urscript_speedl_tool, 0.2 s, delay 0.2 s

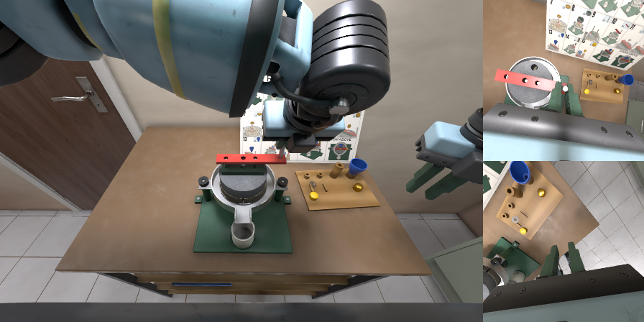R 344 275 185, 1 100 0, 85 -1 -53, 20. L 89 238 273, 0 87 49, 100 0 0, 9. Base. Head 0 47. Camera 478, 0 73 68, 100 0 0

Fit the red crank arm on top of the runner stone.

speedl(in_tool([0.000, 0.000, 0.000, 0.00, 0.00, 0.00]), a=5) # right
rq_move(209) # right
speedl(in_tool([-0.008, 0.001, 0.018, 0.00, 0.00, 0.00]), a=5) # left
rq_move(255) # left
set_base([0.000, 0.000, 0.00])
set_head([0.00, 0.00])
